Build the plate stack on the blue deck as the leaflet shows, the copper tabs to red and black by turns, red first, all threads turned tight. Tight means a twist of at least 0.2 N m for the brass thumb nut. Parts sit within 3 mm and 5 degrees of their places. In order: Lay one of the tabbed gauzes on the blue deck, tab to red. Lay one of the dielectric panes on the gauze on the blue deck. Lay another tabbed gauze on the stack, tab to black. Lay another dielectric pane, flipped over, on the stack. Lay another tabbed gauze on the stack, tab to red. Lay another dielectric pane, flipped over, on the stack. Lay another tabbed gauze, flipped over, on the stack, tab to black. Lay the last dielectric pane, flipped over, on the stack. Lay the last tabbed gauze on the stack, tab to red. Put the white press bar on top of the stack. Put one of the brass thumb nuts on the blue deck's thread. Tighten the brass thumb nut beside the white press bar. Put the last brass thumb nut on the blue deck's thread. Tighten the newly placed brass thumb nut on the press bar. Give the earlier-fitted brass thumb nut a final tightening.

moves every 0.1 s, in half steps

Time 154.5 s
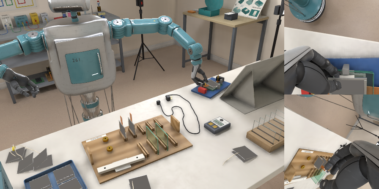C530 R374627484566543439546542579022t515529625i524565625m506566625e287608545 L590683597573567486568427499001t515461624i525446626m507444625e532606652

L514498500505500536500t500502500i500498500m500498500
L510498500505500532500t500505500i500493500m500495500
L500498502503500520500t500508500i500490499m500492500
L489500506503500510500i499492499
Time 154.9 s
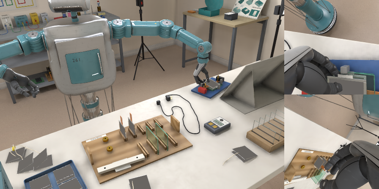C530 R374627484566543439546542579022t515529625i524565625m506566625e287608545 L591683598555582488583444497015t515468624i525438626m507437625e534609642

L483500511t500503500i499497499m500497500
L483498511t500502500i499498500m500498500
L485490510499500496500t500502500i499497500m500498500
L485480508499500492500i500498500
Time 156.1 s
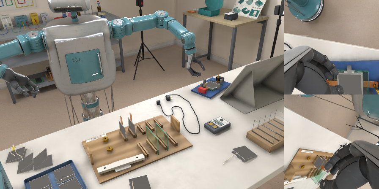C530 R374627484566543439546542579022t515529625i524565625m506566625e287608545 L584666601577562484563422501022t515471624i524434625m506434625e528600664

L500500500
hold
L498500500
L493498493500498500500
L483496482499496504500
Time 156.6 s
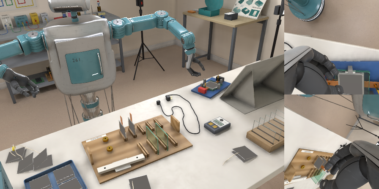C530 R374627484566543439546542579022t515529625i524565625m506566625e287608545 L583666601577562484563422501022t515471624i524434625m506434625e528600664

L468492464497494509500
L454490448494492513500
L441488434492490515500
L434486427493490517500
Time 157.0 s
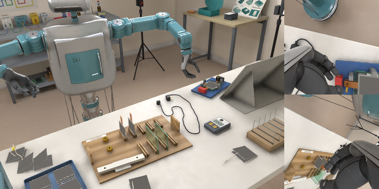C530 R374627484566543439546542579022t515529625i524565625m506566625e287608545 L572664589571569487570429509022t515471624i524434625m506434625e530601660

L432486425493488517500
L432486423491488520500
L432484423491488520500
L432484423491488520500
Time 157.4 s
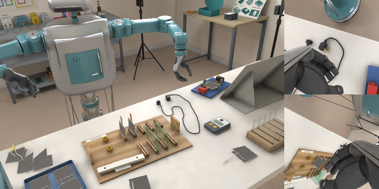C530 R374627484566543439546542579022t515529625i524565625m506566625e287608545 L556661573562577488578440520022t515471624i524434625m506434625e533604650

L432486423491488518500e512506446
L430486424491488518500
L432484425491488518500
L432486425491490520500
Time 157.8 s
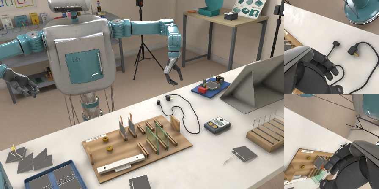C530 R374627484566543439546542579022t515529625i524565625m506566625e287608545 L541658557553584488583453531022t515471624i524434625m506434625e534606638

L432486425491490520500
L432486425491488520500
L432486425491488518500
L432486425491488518500e495498438
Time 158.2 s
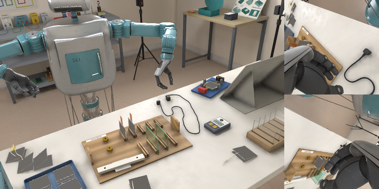C530 R374627484566543439546542579022t515529625i524565625m506566625e287608545 L525656541541590487585467540022t515471624i524434625m506434625e534608626

L432486423491488520500e491502441
L432486425491488520500e489504441
L432486425491488518500
L432486425491488518500
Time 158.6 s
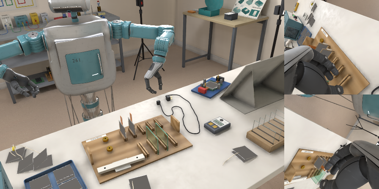C530 R374627484566543439546542579022t515529625i524565625m506566625e287608545 L510653525530594485585481550022t515471624i524434625m506434625e531608612

L430486426491488518500
L432486427491488518500
L439488434491490518500
L449490443492492515500
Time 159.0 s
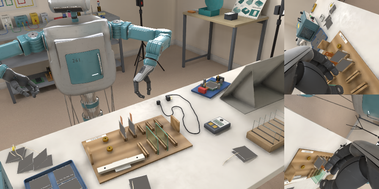C530 R374627484566543439546542579022t515529625i524565625m506566625e287608545 L496650510519596481582495557022t515471624i524434625m506434625e526610600

L463492459493494509500
L476496475495496505500
L488498490
hold
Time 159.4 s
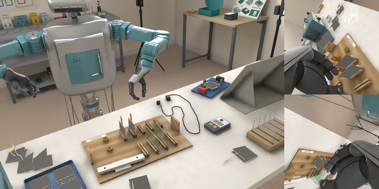C530 R374627484566543439546542579022t515529625i524565625m506566625e287608545 L491649505516597479580500560022t515471624i524434625m506434625e523611595

hold
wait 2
B500501499
B503508495
B507520488
